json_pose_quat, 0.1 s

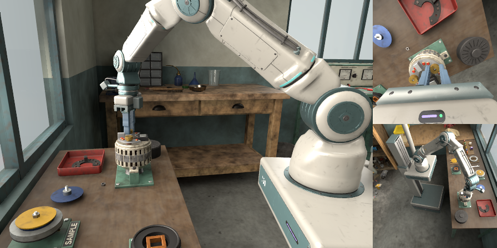R 573 -289 153, 1 0 -100, -21 -98 -1, 22. Base. Camera 367 554 412, 2 -96 -27, -100 -2 2
{"arm": {"position": [0.573, -0.289, 0.153], "rotation": [0.003, -0.994, 0.107, -0.006], "gripper": 0.022}, "base": [0.000, 0.000, 0.000]}

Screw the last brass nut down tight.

{"arm": {"position": [0.574, -0.290, 0.153], "rotation": [0.003, -0.936, 0.352, -0.002], "gripper": 0.000}}
